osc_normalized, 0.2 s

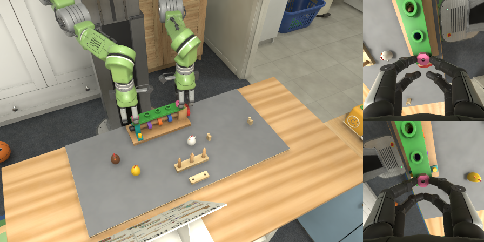R 441 -109 111, -1 0 -100, 98 -21 -1, 19, tips 18 -18 145, 18 17 145, -18 5 141, -18 -5 142. L 447 102 112, 0 0 -100, -97 25 0, 22, tips 18 19 147, 18 -20 146, -18 -13 145, -18 14 145. Base. Camera 1131 -249 869, -59 30 -75, 43 90 2

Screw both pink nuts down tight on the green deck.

[0.000, 0.000, 0.000, -0.001, 0.001, -0.008, 0.94, 0.000, 0.000, 0.000, 0.000, 0.000, 0.000, 0.000, 0.000, 0.000, 0.000, 0.000, 0.000, 0.000, 0.000, 0.000, 0.000, 0.000, 0.000, 0.88, 0.000, 0.000, 0.000, 0.000, 0.000, 0.000, 0.000, 0.000, 0.000, 0.000, 0.000, 0.000, 0.000, 0.000, 0.000]
